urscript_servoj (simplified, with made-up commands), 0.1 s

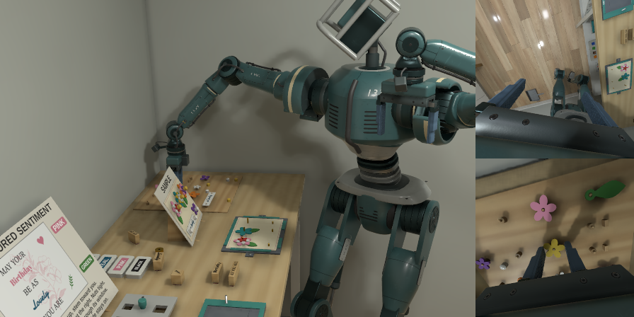R joints 26 102 -80 75 -57 44 19, 188 -696 28, 0 -2 -100, -86 -51 1, 38. L joints 124 59 -84 118 -56 111 -113, 319 239 408, 0 0 -100, 0 -100 0, 110. Torso joints 402. Base. Camera 1506 762 790, -71 -62 -33, -65 76 -4
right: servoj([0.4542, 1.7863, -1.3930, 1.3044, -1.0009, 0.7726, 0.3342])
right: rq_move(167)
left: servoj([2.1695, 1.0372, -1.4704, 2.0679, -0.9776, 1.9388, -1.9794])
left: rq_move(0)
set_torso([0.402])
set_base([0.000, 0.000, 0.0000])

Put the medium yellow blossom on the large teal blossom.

right: servoj([0.4552, 1.8066, -1.3831, 1.3208, -1.0035, 0.7837, 0.3387])
right: rq_move(176)
left: servoj([2.1695, 1.0387, -1.4702, 2.0686, -0.9777, 1.9389, -1.9800])
